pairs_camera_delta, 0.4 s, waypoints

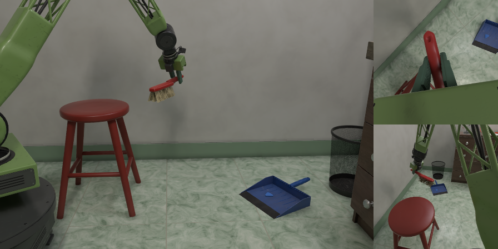R -40 -194 1582, 21 71 67, 90 13 -41, 21. Base. Camera 824, 0 -95 -31

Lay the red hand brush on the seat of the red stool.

position x=-1 y=+0 z=-1 rotation rx=-0.2 ry=-0.1 rz=-0.1 grip=-21 | base forward=-14 left=-20 turn_left=+2.9
